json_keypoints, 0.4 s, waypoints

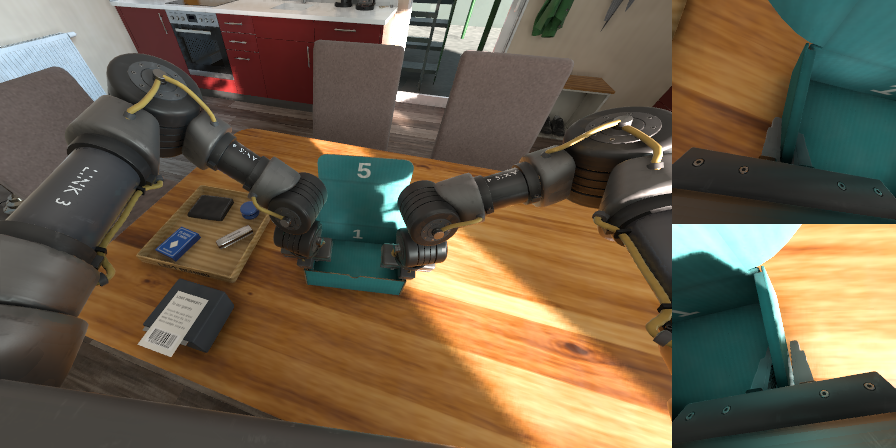R 494 -112 783, 38 0 -93, -1 -100 0, 19. L 498 113 781, 39 0 -92, -1 -100 0, 9. Base. Camera 127 9 1343, 66 8 -75, 11 -99 0
{"right": {"points": [448.7, -111.3, 893.8, 494.2, -92.5, 782.6, 494.0, -131.1, 782.7]}, "left": {"points": [451.8, 113.3, 892.0, 498.1, 98.6, 781.2, 498.3, 127.6, 781.3]}, "base": [0.0, 0.0, 0.000]}

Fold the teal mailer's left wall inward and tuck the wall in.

{"right": {"points": [430.4, -120.8, 969.6, 473.6, -96.3, 858.0, 471.5, -142.2, 856.6]}, "left": {"points": [450.3, 114.1, 885.8, 497.4, 104.3, 775.4, 497.5, 124.3, 775.5]}}
